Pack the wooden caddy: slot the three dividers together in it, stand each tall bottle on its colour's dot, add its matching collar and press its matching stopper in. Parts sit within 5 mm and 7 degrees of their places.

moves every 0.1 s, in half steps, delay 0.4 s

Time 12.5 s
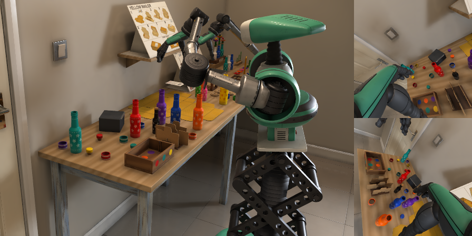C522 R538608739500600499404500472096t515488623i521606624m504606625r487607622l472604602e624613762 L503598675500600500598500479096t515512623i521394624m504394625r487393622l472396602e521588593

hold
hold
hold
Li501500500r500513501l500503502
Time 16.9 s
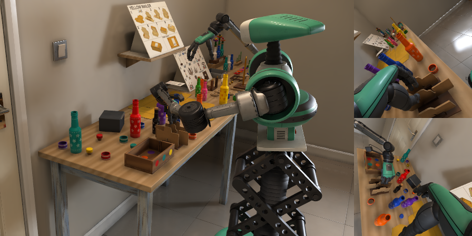C522 R538608738500600500404500471096t515488623i521606624m504606625r487607622l472604602e623613762 L505679692504600508455509411010t515467624i524442626m506441626r490460566l479461559e524633592

Lt500495500
Lt501485494i498508496m500506496r500500498l500500499
Lt503471486i496515493m499513492r500500497l501500497
Lt506461476i494521489m498519487
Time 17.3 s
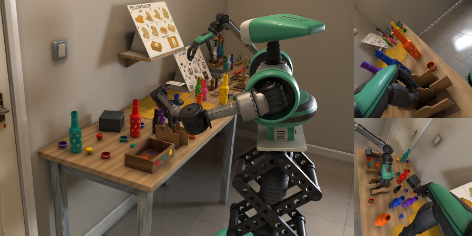C522 R538608738500600500404500471096t515488623i521606624m504606625r487607622l472604602e623613762 L505681692504600508455509411001t515463625i524447626m506447626r490460566l479461559e524635592

Lt505462478i493520490r500500497l501499497
L501486499t505462478i492521490m497519488r500500497l501500497
L501462499i493522489r500500497
L497430494500496500500r500500497l500500498
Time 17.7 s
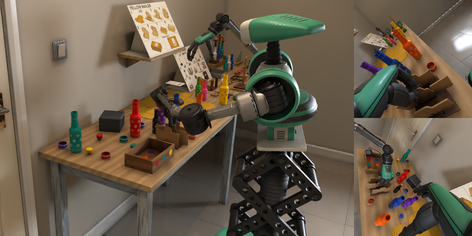C522 R538608738500600500404500471096t515488623i521606624m504606625r487607622l472604602e623613762 L505681692503600508455509411000t516461624i526449625m507449625r490460564l479461557e524635592

L492406483499484501500e481456469
L485404467497470500500r500499497l500499498
L479422450497458500500
L475448440497448500500
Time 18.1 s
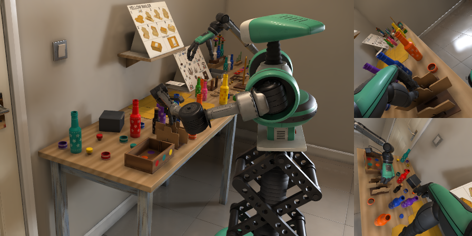C522 R538608738500600500404500471096t515488623i521606624m504606625r487607622l472604602e623613762 L505677692503600508455509411000t515460624i524449626m506449625r491460561l480461555e524634592

L473466440496442501500t506462478r499499498l500499499
L475480443496440501500
L477490447496438501500
L478496449497438503500r500498499l500499499
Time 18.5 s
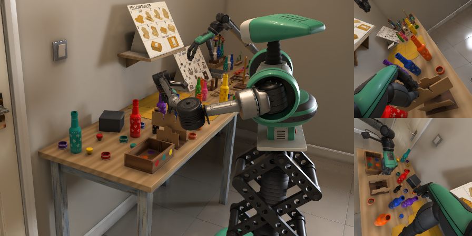C522 R538608738500600500404500471096t515488623i521606624m504606625r487607622l472604602e623613762 L501659683500600507481507402000t515460624i524449626m506449625r491459558l479460552e520625578

L478498452497438503500e508484453
L478500452499438501500e508486459
L477502450500438503500
L477508445500438503500
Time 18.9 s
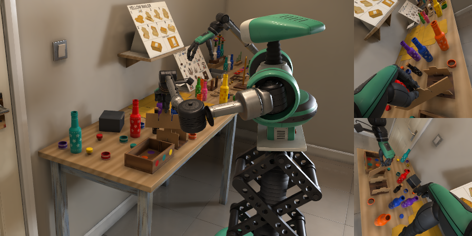C522 R538608738500600500404500471096t515488623i521606624m504606625r487607622l472604602e623613762 L496656672496600504523505403000t515460624i524449626m506449625r490458556l479459551e521622565

L473508440500438506500
L468514430500442506500
L462520415501446504500
L462522415501458504500
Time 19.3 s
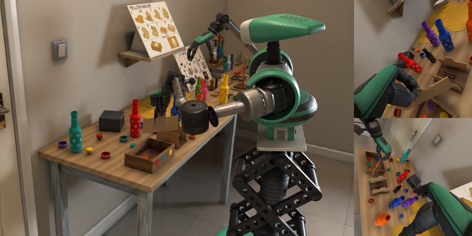C522 R538608738500600500404500471096t515488623i521606624m504606625r487607622l472604602e623613762 L491657661493600502561506421000t515460624i524449626m506449625r490457556l478458551e523620557

L468520427500472503500
L479514453499486501500e515496472
L490508479
hold
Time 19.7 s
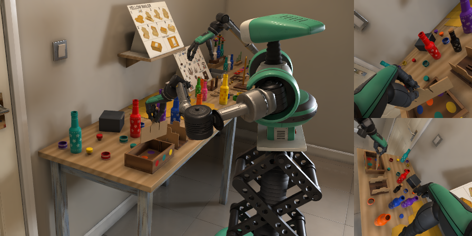C522 R538608739500600500404500471096t515488623i521606624m504606625r487607622l472604602e623613762 L484660648490600500584508447000t515460624i524449626m506449625r490457556l478458551e525621552

hold
hold
hold
L504508504504496501500
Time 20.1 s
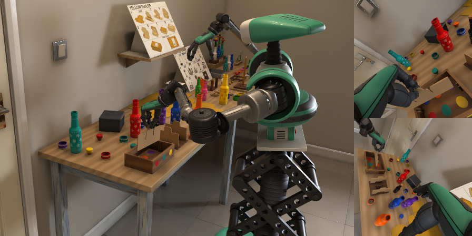C522 R538608738500600500404500471096t515488623i521606624m504606625r487607622l472604602e623613762 L481662640489599499589509454000t515460624i524449626m506449625r490457556l478458551e529621545

L508516509507494502500
L510524510507496502500
L504522507
L504518507
L503512506t507462478
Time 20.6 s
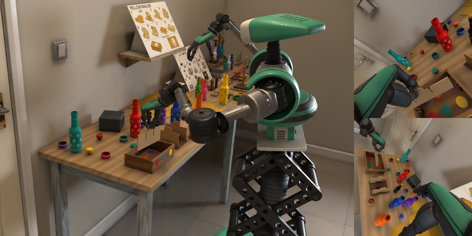C522 R538608738500600500404500471096t515488623i521606624m504606625r487607622l472604602e623613762 L481663640489599500589510456000t515460624i524449626m506449625r490457556l478458551e529623545

L501514504500498500500
L500520500501498499500
L497528494506500497500
L494534489510500496500
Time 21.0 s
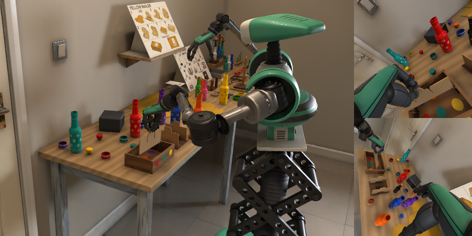C522 R538608738500600500404500471096t515488623i521606624m504606625r487607622l472604602e623613762 L482667642488599502589512457000t515460624i524449626m506449625r490457556l478458551e529625546

L496540490509500497500
L499542493504500499500
L501538499
L500528500
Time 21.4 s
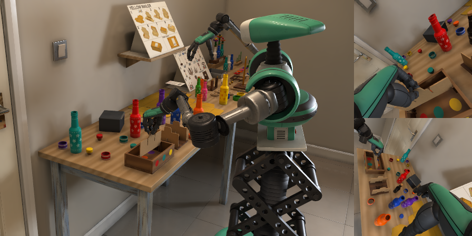C522 R538608739500600500404500471096t515488623i521606624m504606625r487607622l472604602e623613762 L482672642489599505590512458000t515460624i524449626m506449625r490457556l478458551e531627545

L500516500
L500506500
Le497494500
hold
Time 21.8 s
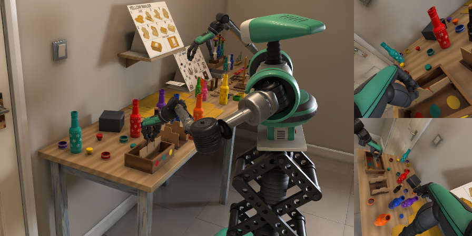C522 R538608738500600500404500471096t515488623i521606624m504606625r487607622l472604602e623613762 L481680641491599507590512458000t515460624i524449626m506449625r490457556l478458551e532630544

hold
hold
L500500500t504479491i496511495m499510495
Lt501500500i500501500m500501500
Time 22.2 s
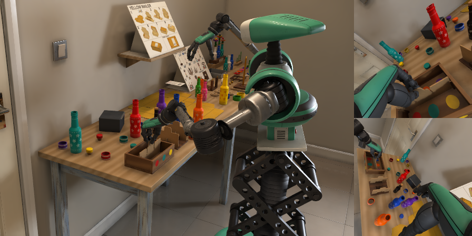C522 R538608738500600500404500471096t515488623i521606624m504606625r487607622l472604602e623613762 L481681641490599508590512458000t515460624i524449626m506449625r490457556l478458551e532630544

L500500500t500501500i500499500m500499500
Lt500501500i501499500m500498500
Lt500501499i501496500m500498499
Lt500501500i500495500m500497500
Lt500507500i500490498m500491500r500501504l500501503
L500494500t500509500i500483498m500491500
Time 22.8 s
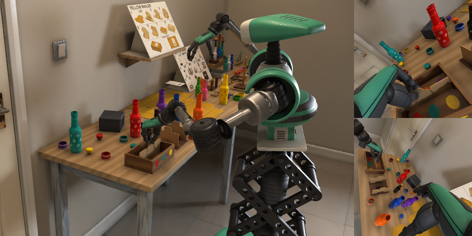C522 R538608738500600500404500471096t515488623i521606624m504606625r487607622l472604602e623613762 L481681641490599508590512458000t515463624i524449626m507447626r490457556l478458551e532629544

L500472500500502500500t500507500i501485499r500502507l501502506
L501448504500504500500t500501500i500494500r500500504l500501504
L508434523499510499500t500498500i500502501r500499503l500500503
L516434548499520499500r500500502l500500502
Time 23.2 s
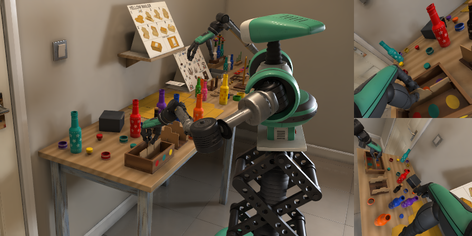C522 R538608738500600500404500471096t515488623i521606624m504606625r487607622l472604602e623613762 L481681641491599508590512458009t515467624i523445626m507441625r490458558l478459552e532629544

L526450575497536500500
L528470589497550500500e470484549
L529488587496560499500r500501501l500500501
L524496574497562500500r500501501
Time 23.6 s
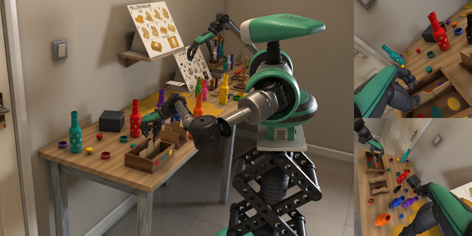C522 R538608738500600500404500471096t515488623i521606624m504606625r487607622l472604602e623613762 L483671644491599507588511454019t515471624i524436625m507437625r490458563l478460557e529626546

L522502563497562500500r500501501
L519504557500564500500r500500501l501501501
L518506555500564500500
L518508555500564500500
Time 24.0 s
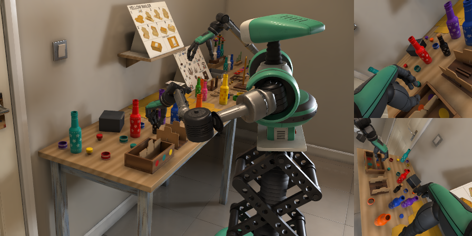C522 R538608739500600500404500471096t515488623i521606624m504606625r487607622l472604602e623613762 L488666660494600507567509426018t515470624i524437626m507437625r490459565l478460559e524623556

L516508557500562500500
L518510558500562500500
L520514564500564500500
L524516574503564500500
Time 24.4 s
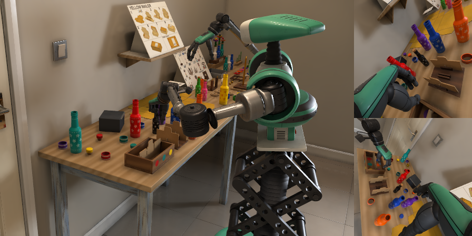C522 R538608738500600500404500471096t515488623i521606624m504606625r487607622l472604602e623613762 L492667672498600507529508404018t515470624i524437626m507437625r490460566l479461560e521624565

L530522591503558500500
L534526598501550501500e519500632
L531524590501534501500e524494613
L522518565501520501500e521486582
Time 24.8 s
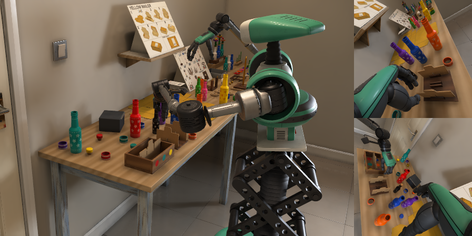C522 R538608738500600500404500471096t515488623i521606624m504606625r487607622l472604602e623613762 L496669683501600507491507401018t515470624i524437626m507437625r490460566l479461560e520626577

L511512534
hold
hold
hold
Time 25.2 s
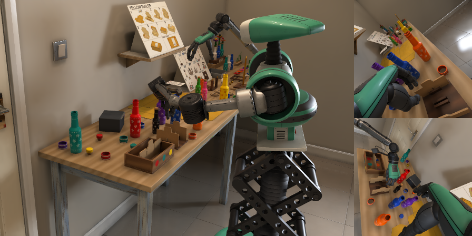C522 R538608739500600500404500471096t515488623i521606624m504606625r487607622l472604602e623613762 L503674703504600508456509411018t515470624i524437626m507437625r490460566l479461560e525626606

hold
hold
L500524500t500498500i500503500m500502500e501502501
L500550500t500496500i500506500m500504500e503502506
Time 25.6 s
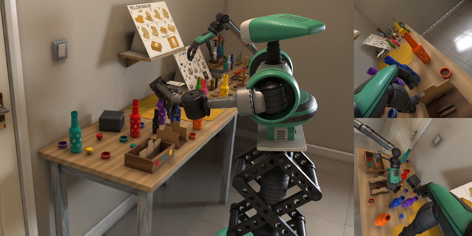C522 R538608738500600500404500471096t515488623i521606624m504606625r487607622l472604602e623613762 L504675705504600508454509411018t515470624i524437626m507437625r490460566l479461560e525625607

L500564500t500496500m500504500e506506509
L500554500t500496500i500506500m500505500e507512510
L500534500t500496500i500506500m500505500e507512507
L500512500t500496500i500506500m500505500e504506501
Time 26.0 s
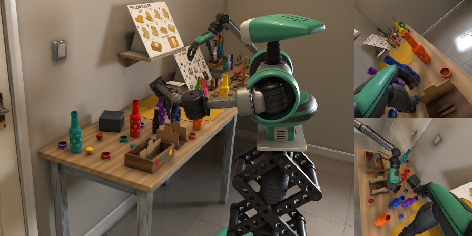C522 R538608738500600500404500471096t515488623i521606624m504606625r487607622l472604602e623613762 L504678705504600508454509411016t515469624i524438626m507438625r490460566l479461560e525626608

Lt500496500i500505499m500505500e501500499
Lt500496500m500505500
Lt501493497i498505498m499503498
Lt503477490i496512495m499508494r500500498l500500498
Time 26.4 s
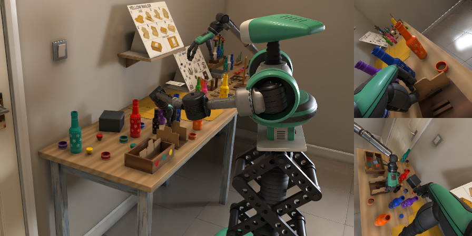C522 R538608739500600500404500471096t515488623i521606624m504606625r487607622l472604602e623613762 L504687706504600508454509411004t515464624i524446626m507444625r490460566l479461560e527628609

Lt505465480i494519491m498514490r500500497
L500486500t506463479i495521490m498516490l501500497
L500462500i494521489r500500497
L497432494r500500497l501499497
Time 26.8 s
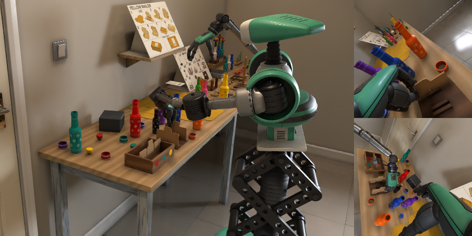C522 R538608738500600500404500471096t515488623i521606624m504606625r487607622l472604602e623613762 L504687706504600508454509411000t515462624i524448626m506447625r490460566l479461560e527627609

L492406483501500501500
L482400459r500500497l500500498e472454449
L470410432503500503500i494520490l500500498e470456426
L455434405501500504500r500500497l500500498
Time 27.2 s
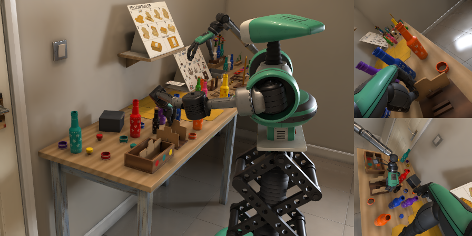C522 R538608739500600500404500471096t515488623i521606624m504606625r487607622l472604602e623613762 L504683706504600508454509411000t515460623i524448626m507448624r490460562l479461557e525625608

L448458386503500506500
L441478376503500506500r499499498l500499498
L440496372504500504500e499504401
L442510375503502503500e505504411
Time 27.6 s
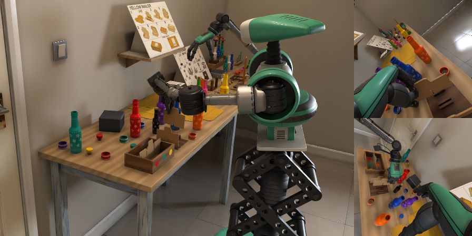C522 R538608739500600500404500471096t515488623i521606624m504606625r487607622l472604602e623613762 L499664696501600509454509411000t515460623i524449625m507448624r491460559l479461554e519617594

L445516380501502504500r500499499l500499499e510506424
L455518399e511508442
L464516423
L478512454i494521489r500498499
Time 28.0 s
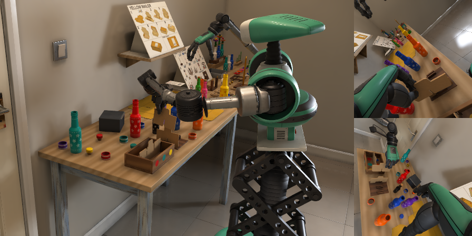C522 R538608738500600500404500471096t515488623i521606624m504606625r487607622l472604602e623613762 L489660675498599511454509412000t515460623i524449626m507448624r490459557l479460552e518617578

L489506480
hold
hold
hold
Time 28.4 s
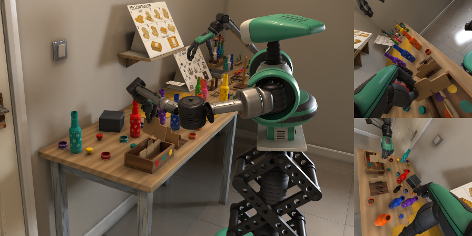C522 R538608738500600500404500471096t515488623i521606624m504606625r487607622l472604602e623613762 L478664653496599513453509412000t515460623i524449626m507448624r490458556l478459551e521619564

L506512497500492494500
L509526494500486492500
L510538493499488493500
L507538496
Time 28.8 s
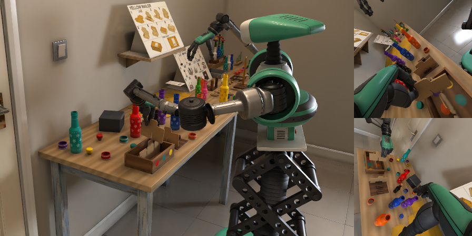C522 R538608738500600500404500471096t515488623i521606624m504606625r487607622l472604602e623613762 L477664652496599512453509412000t515460623i524449626m507448624r490457556l478459551e521619564

L507530496
L506516497
L504514499501500499500
L500520500499500496500
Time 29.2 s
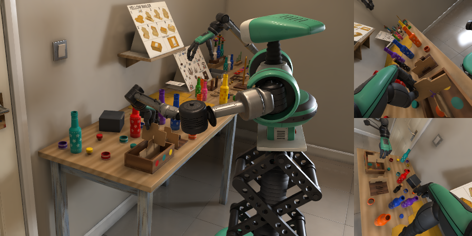C522 R538608738500600500404500471096t515488623i521606624m504606625r487607622l472604602e623613762 L479671650499599511460510409000t515460623i524449626m507448624r490457556l478459551e522622562

L493532504496500490500
L487540507492500486500
L490544507494500489500e494510540
L496542501e498510521
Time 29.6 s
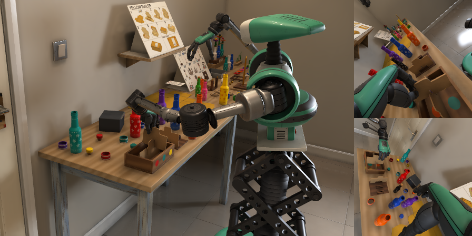C522 R538608738500600500404500471096t515488623i521606624m504606625r487607622l472604602e623613762 L480675650500599512460511409000t515460623i524449626m507448624r490457556l478459551e522624562

L499536499
L501528499
L500516500
hold
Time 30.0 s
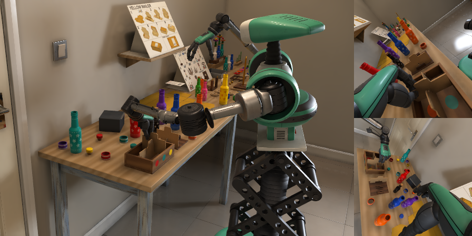C522 R538608739500600500404500471096t515488623i521606624m504606625r487607622l472604602e623613762 L478683651508599508461510409000t515460623i524449626m507448624r490457556l478459551e521626569

hold
L500502500
hold
hold
